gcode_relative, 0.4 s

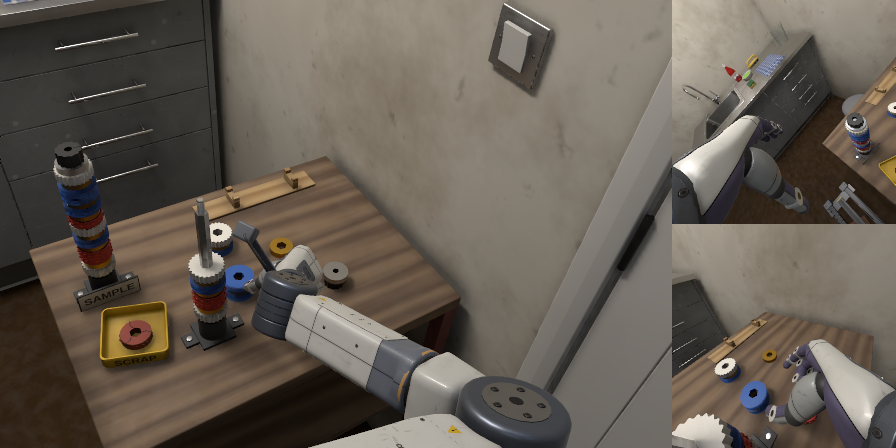R 582 -415 90, 57 36 -74, 54 -84 0, 41, tips 15 8 125, 15 85 126, 6 44 74, -10 40 66, -21 39 60. L 625 -8 417, 0 0 -100, -100 0 0, 96, tips 15 12 123, 21 -106 124, 4 -106 125, -13 -107 122, -28 -104 102. Base. Camera -76 -297 828, 69 -23 -68, -25 -97 7

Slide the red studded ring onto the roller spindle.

T1 G91 G1 X-33.0 Y-23.3 Z-39.7 A1.1 B-1.2 C-2.0 S41.1
